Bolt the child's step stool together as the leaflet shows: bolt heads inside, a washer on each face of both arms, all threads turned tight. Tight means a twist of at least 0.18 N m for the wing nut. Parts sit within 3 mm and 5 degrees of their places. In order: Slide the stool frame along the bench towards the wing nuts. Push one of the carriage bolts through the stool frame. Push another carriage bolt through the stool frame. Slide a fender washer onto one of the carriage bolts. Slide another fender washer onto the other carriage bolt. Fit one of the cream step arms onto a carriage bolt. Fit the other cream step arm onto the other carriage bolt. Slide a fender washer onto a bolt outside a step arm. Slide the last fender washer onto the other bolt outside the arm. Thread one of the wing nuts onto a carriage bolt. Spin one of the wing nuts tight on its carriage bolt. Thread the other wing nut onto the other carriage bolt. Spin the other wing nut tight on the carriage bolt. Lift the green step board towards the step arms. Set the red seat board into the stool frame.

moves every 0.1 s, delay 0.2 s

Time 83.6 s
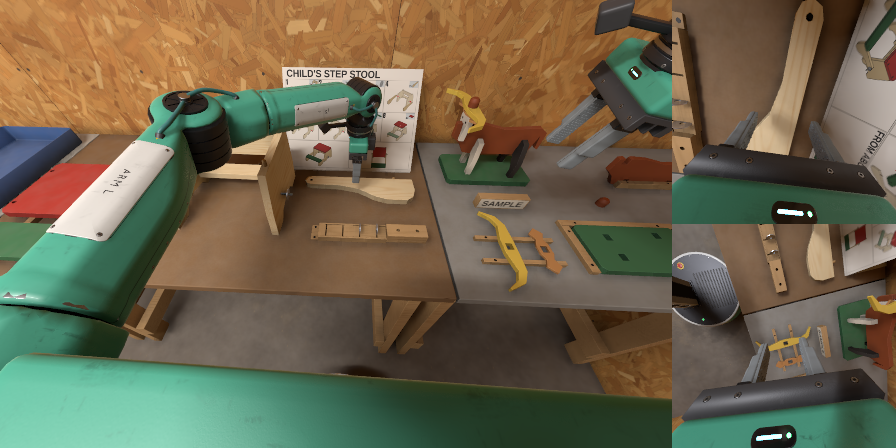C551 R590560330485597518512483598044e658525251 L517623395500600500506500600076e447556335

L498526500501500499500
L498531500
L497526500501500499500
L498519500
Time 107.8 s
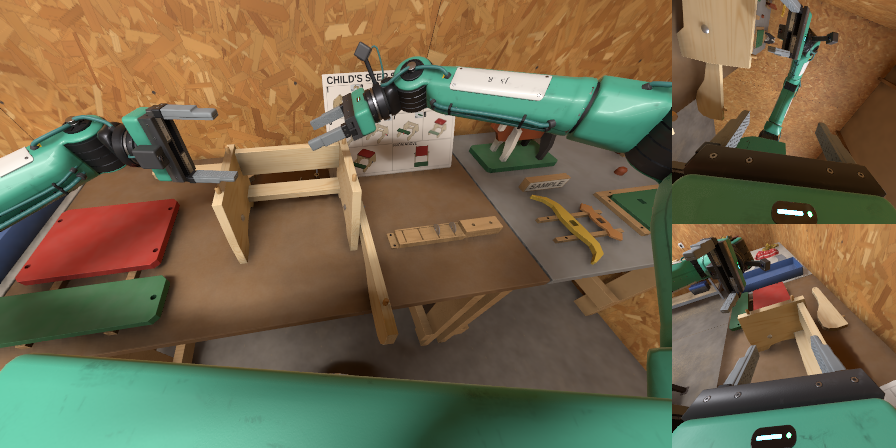C551 R491576368410544496497505600077e615544315 L459562334600499495500400509098e348573264

L478513541489487520490
L470519550486483524500
L468524550486482524495
L466528549486480524500
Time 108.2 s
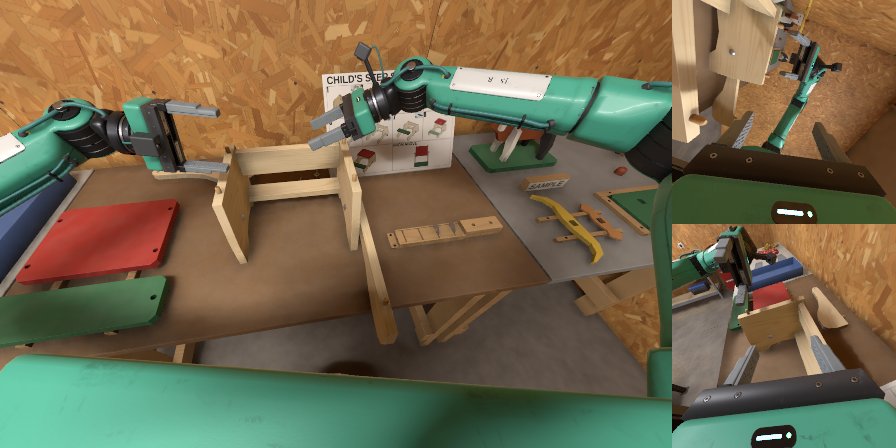C551 R491576368410544496498505600077e615544315 L451567348597521508518404523088e348570266

L465530548486479523495
L464532546485478523500
L463533545485478523496
L463533543486477523500
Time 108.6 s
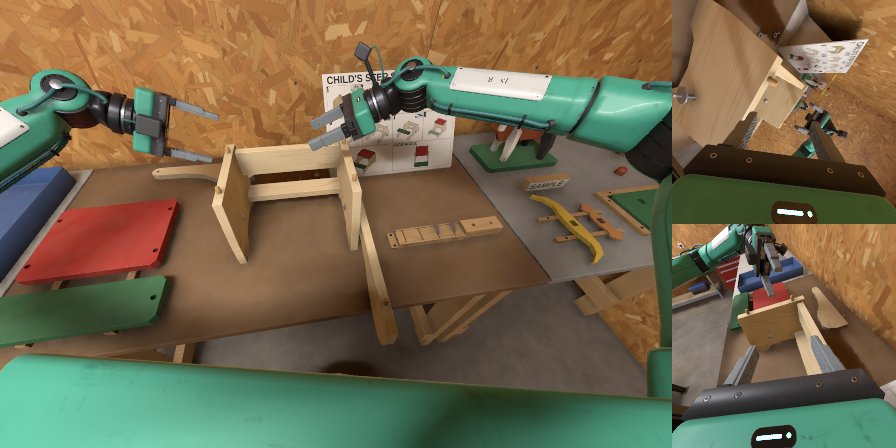C551 R491576368410544496498505600077e615544315 L434581370577558527538424554074e350568273

L462533542486477522495
L462532539486477522500
L463532537487477523495
L463531535487477524500
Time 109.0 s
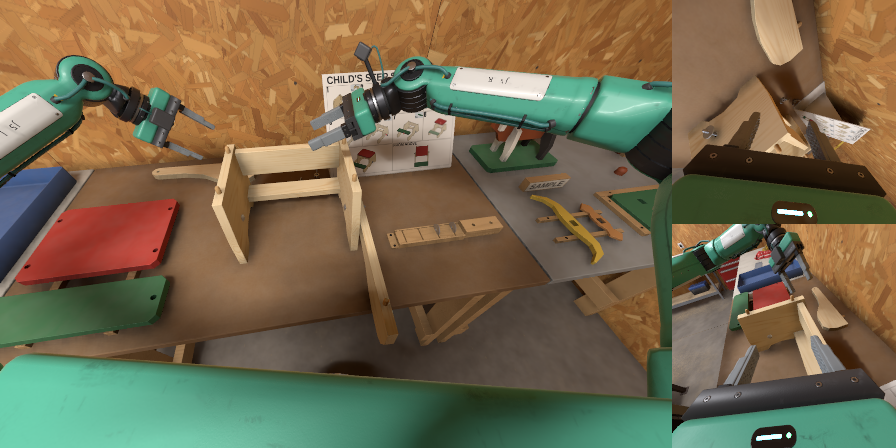C551 R491576368410544496498505600077e615544315 L419593386550580533536446576069e356566284

L464530533487478523497
L464529531487478523500
L465529529487477523500e538491545
L467527526487478524500e544492545
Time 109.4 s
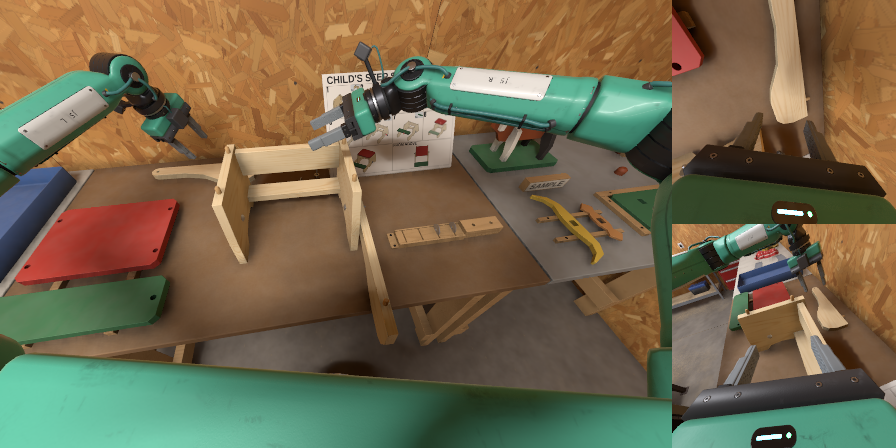C551 R491576368410544496498505600077e615543315 L403606400511596525522473594061e366564299

L467526523487479524500e551498546
L468529519487480524500
L471530513489482521500
L483520506493489514500
